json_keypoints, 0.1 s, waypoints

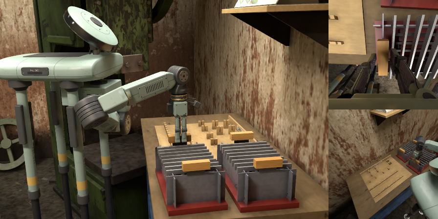R 530 -101 165, 0 0 -100, 36 -93 0, 36. Base. Camera 775 -1408 630, -22 94 -26, 98 22 -3
{"arm": {"points": [530.2, -100.9, 284.8, 520.4, -74.8, 164.7, 540.5, -127.2, 164.8]}, "base": [0.0, 0.0, 0.000]}

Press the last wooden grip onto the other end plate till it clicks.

{"arm": {"points": [530.3, -99.7, 302.5, 512.9, -55.3, 182.3, 547.9, -144.8, 182.6]}, "base": [-0.1, -0.2, 0.000]}
